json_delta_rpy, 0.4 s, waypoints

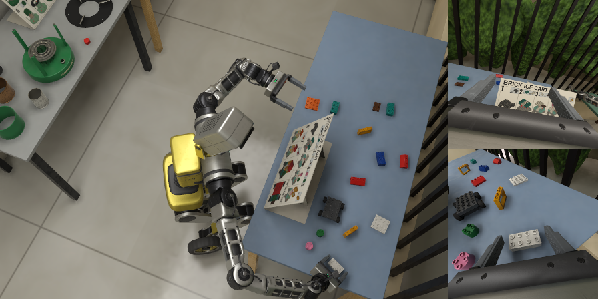R 466 -517 31, 69 44 -57, 54 -84 0, 84. L 417 112 368, 73 -66 -16, -65 -75 10, 110. Base. Camera 33 -772 1914, 3 42 -91, 98 -17 -4

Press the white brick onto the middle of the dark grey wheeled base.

{"right": {"position": {"x": 0.2, "y": 0.5, "z": -7.9}}, "left": {"position": {"x": -0.1, "y": 0.1, "z": 0.0}}, "base": {"forward": -0.2, "left": 0.0, "turn_left": 0.0}}
